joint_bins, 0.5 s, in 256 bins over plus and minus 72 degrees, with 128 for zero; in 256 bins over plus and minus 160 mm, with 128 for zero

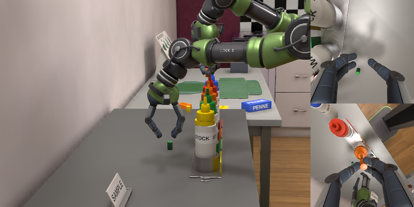R joints -26 -1 118 -31 -96 -129, 447 -98 241, -6 4 -100, -82 57 7, 5, tips 0 -12 144, 12 10 146, -12 10 146. L joints -24 13 74 -23 -57 -139, 561 40 83, -5 -1 -100, 99 16 -5, 26, tips 0 22 146, 12 -21 147, -12 -21 147. Torso joints 829. Base. Camera 394 1327 483, 15 -96 -23, -99 -14 -3

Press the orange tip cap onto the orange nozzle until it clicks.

129 126 126 128 133 130 0 128 128 128 128 128 128 128 128 128 128 128 128 128 128 128 53 128 128 128 128 128 128 128 128 128 128 128 128 128
